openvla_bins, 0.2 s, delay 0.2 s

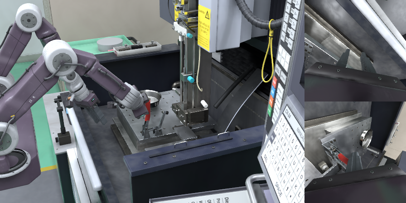R -38 21 1497, 17 16 97, -42 -88 21, 0. L -222 81 1637, 42 72 55, -71 -11 69, 38. Camera 1780, -3 -90 -44

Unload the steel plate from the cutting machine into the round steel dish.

112 144 102 119 128 129 35 140 123 119 115 121 103 88
